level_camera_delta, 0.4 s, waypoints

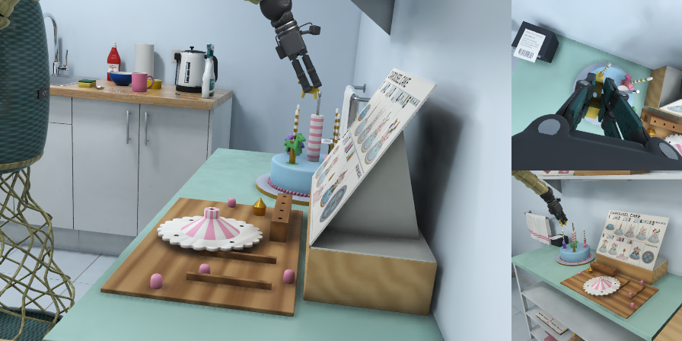R 162 120 1462, 49 87 -3, -7 0 -100, 16. Base. Camera 1244, 2 25 97, 100 -8 0

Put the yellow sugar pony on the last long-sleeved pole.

R582499560499553499484 B500500500
